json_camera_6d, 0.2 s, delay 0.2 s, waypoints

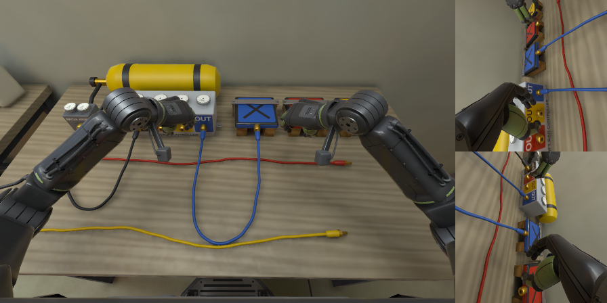R 204 -61 601, 27 23 94, -82 -45 35, 32, tips 15 23 124, 24 70 125, 6 71 125, -10 40 66, -21 39 59. L -143 -68 605, -26 23 94, -82 46 -34, 33, tips 15 -23 124, 24 -71 125, 6 -71 125, -10 -41 66, -21 -39 59. Base. Head 0 53. Camera 1417, 0 -60 -80
{"right": {"position": [0.204, -0.061, 0.601], "rotation": [-0.503, 0.861, -0.070, -0.822, -0.452, 0.345], "gripper": 0.032, "thumb": [0.015, 0.023, 0.124], "index": [0.024, 0.070, 0.125], "middle": [0.006, 0.071, 0.125], "ring": [-0.010, 0.040, 0.066], "little": [-0.021, 0.039, 0.059]}, "left": {"position": [-0.143, -0.068, 0.605], "rotation": [0.513, 0.855, -0.069, -0.819, 0.464, -0.338], "gripper": 0.033, "thumb": [0.015, -0.023, 0.124], "index": [0.024, -0.071, 0.125], "middle": [0.006, -0.071, 0.125], "ring": [-0.010, -0.041, 0.066], "little": [-0.021, -0.039, 0.059]}, "base": [0.000, 0.000, 0.000], "head": [0.001, 0.926]}

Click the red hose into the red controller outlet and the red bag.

{"right": {"position": [0.279, -0.042, 0.603], "rotation": [-0.702, 0.711, 0.041, -0.611, -0.631, 0.478], "gripper": 0.033, "thumb": [0.015, 0.023, 0.124], "index": [0.024, 0.070, 0.125], "middle": [0.006, 0.071, 0.125], "ring": [-0.010, 0.041, 0.065], "little": [-0.021, 0.039, 0.059]}, "left": {"position": [-0.186, -0.051, 0.609], "rotation": [0.707, 0.707, 0.040, -0.612, 0.638, -0.467], "gripper": 0.033, "thumb": [0.014, -0.022, 0.124], "index": [0.024, -0.072, 0.125], "middle": [0.006, -0.071, 0.125], "ring": [-0.010, -0.041, 0.065], "little": [-0.022, -0.039, 0.060]}, "base": [0.001, 0.000, 0.000], "head": [-0.003, 0.923]}
